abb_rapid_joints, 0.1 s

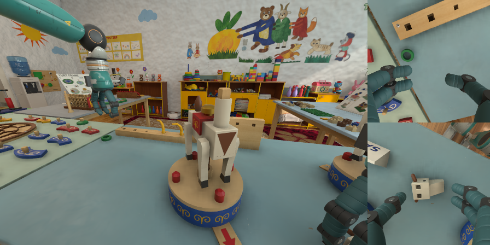R joints 112 60 -100 128 83 -66 -34, 372 -124 56, 0 0 -100, -59 81 0, 74, tips 0 -46 146, 12 45 147, -12 45 147. L joints 98 97 -90 96 -78 71 -84, 470 465 110, 0 -1 -100, -22 -98 1, 47, tips 0 33 130, 12 -32 131, -12 -31 130. Torso joints 413. Base. Head 25 19. Camera 185 39 239, 86 40 -33, 42 -91 0
T_ROB_R: MoveAbsJ [111.5,59.8,-99.9,127.9,83.0,-66.3,-33.9], vmax, fine, tool0;
T_ROB_R: g_MoveTo 74.0;
T_ROB_R: Set_thumb [0.0,-46.3,145.7];
T_ROB_R: Set_index [11.5,44.8,146.6];
T_ROB_R: Set_middle [-11.5,44.8,146.6];
T_ROB_L: MoveAbsJ [98.1,97.5,-89.6,96.3,-77.8,71.4,-83.8], vmax, fine, tool0;
T_ROB_L: g_MoveTo 47.1;
T_ROB_L: Set_thumb [0.0,32.7,130.2];
T_ROB_L: Set_index [11.5,-31.6,130.6];
T_ROB_L: Set_middle [-11.5,-31.4,130.3];
Set_torso [413.4];
Set_base [0.0,0.0,0.0];
Set_head [25.0,19.3];

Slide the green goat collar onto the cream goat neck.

T_ROB_R: g_MoveTo 74.2;
T_ROB_R: Set_thumb [0.0,-46.8,145.7];
T_ROB_R: Set_index [11.5,45.6,146.6];
T_ROB_R: Set_middle [-11.5,45.6,146.6];
T_ROB_L: MoveAbsJ [92.7,95.3,-89.6,89.8,-77.7,67.2,-93.1], vmax, fine, tool0;
T_ROB_L: g_MoveTo 47.2;
T_ROB_L: Set_thumb [0.0,32.7,129.3];
T_ROB_L: Set_index [11.5,-31.3,130.8];
T_ROB_L: Set_middle [-11.5,-30.9,130.0];
Set_base [0.0,-0.1,0.0];
